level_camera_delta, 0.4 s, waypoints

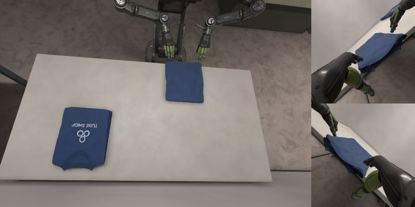R 192 895 690, 11 92 -38, 24 -39 -89, 96, tips 16 -12 123, 21 106 124, 4 107 126, -13 107 122, -28 104 102. L 407 892 690, -8 92 -38, 22 39 90, 96, tips 15 13 123, 21 -102 125, 5 -107 125, -13 -106 121, -27 -101 104. Base. Camera 1740, 9 95 31, 100 -10 0

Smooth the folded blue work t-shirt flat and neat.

R501502499493501498500t498500500i500499501m500500500r500500500l500500500 L503502498493500501500t501499500i500497499m500499500r500500500l499496498
